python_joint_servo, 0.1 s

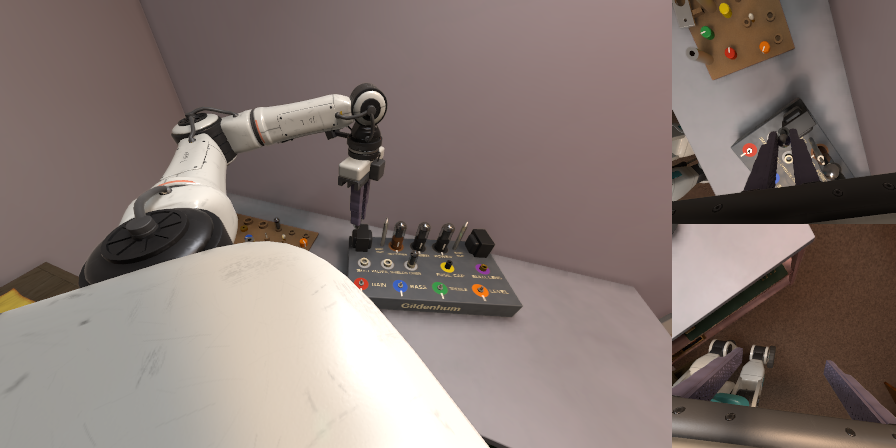R joints 110 63 -77 123 -65 110 -114, 330 -260 1093, 0 0 -100, 0 -100 0, 128. L joints 93 85 -82 110 -86 100 -34, 371 445 983, 0 0 -100, 86 52 0, 19. Torso joints 358. Base. Head 62 40. Camera 110 75 1337, 36 68 -64, 88 -47 0
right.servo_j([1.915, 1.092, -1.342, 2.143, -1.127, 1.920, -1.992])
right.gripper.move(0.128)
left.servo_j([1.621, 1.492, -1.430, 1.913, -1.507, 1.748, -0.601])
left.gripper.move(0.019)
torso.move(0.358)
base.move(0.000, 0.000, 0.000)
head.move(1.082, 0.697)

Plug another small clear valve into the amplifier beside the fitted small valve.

right.servo_j([1.919, 1.092, -1.342, 2.141, -1.124, 1.921, -1.993])
left.servo_j([1.713, 1.360, -1.500, 1.900, -1.475, 1.754, -0.478])
left.gripper.move(0.000)
torso.move(0.357)
